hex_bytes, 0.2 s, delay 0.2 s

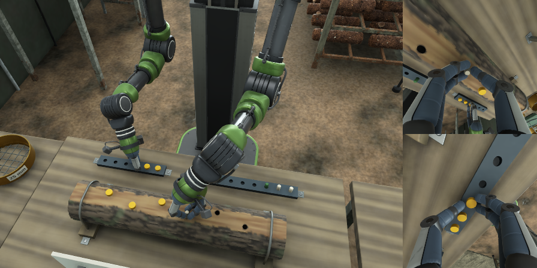R -248 913 605, 0 100 0, -39 0 92, 18, tips 0 -18 146, 12 18 147, -12 17 146. L -56 788 360, -13 99 -7, -87 -15 -46, 1, tips 0 9 145, 12 -8 147, -12 -11 147. Base. Camera 945, -1 78 63, 100 2 0

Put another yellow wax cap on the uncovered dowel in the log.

800800800800800800DA1800800800800800800800800800800800800800800800FF3800800800800800800800800800800800800
